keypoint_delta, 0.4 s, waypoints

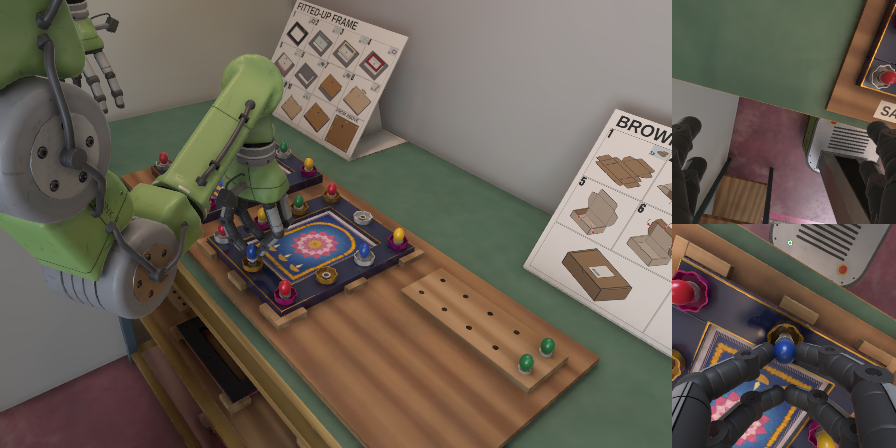R -100 512 698, 0 100 0, -93 0 36, 13, tips 19 -13 146, 18 15 146, -18 6 143, -18 -7 143. L -475 416 1042, 0 100 0, 80 0 -60, 126, tips 18 74 147, 18 -74 147, -18 -74 147, -18 74 147. Base. Camera 584, 3 56 83, 100 -5 0

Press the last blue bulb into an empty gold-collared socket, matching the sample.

R500510500488500504511500495t500509496i500488495m500498499r500502499 L500500500 B500500500
